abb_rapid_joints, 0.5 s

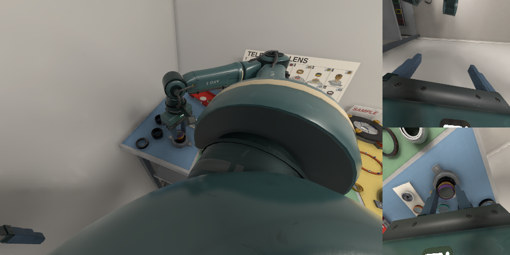R joints 35 87 -42 136 -97 87 -123, 294 -328 909, 0 0 -100, 16 99 0, 39. L joints 77 46 -73 127 87 -102 80, 347 152 958, 1 1 -100, 0 100 1, 110. Torso joints 376. Base. Head -58 47. Camera 72 -67 1304, 36 -58 -73, -85 -53 0
T_ROB_R: MoveAbsJ [34.8,86.8,-41.7,135.9,-96.5,87.1,-122.8], vmax, fine, tool0;
T_ROB_R: g_MoveTo 39.4;
T_ROB_L: MoveAbsJ [77.4,45.5,-73.0,127.3,87.3,-102.1,80.2], vmax, fine, tool0;
T_ROB_L: g_MoveTo 110.0;
Set_torso [376.3];
Set_base [0.0,0.0,0.0];
Set_head [-57.8,47.1];

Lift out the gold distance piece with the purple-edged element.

T_ROB_R: MoveAbsJ [40.4,63.3,-44.7,131.8,-105.8,102.6,-97.9], vmax, fine, tool0;
T_ROB_R: g_MoveTo 0.0;
T_ROB_L: MoveAbsJ [77.5,45.5,-73.0,127.4,87.3,-102.1,80.3], vmax, fine, tool0;
